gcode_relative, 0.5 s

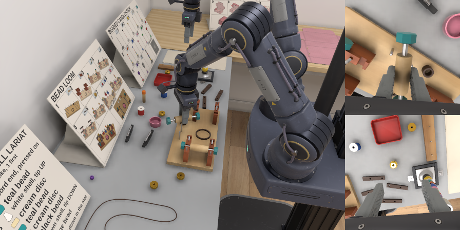R 462 -401 231, 1 0 -100, -11 -99 0, 60. L 416 -3 98, 0 0 -100, 46 -89 0, 23. Base. Camera 324 891 813, 11 -78 -62, -98 -18 4

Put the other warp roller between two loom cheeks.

T1 G91 G1 X0.0 Y-0.3 Z-0.2
T2 G91 G1 X-60.2 Y-111.2 Z17.6 A0.1 B0.1 C-21.9 S0.0
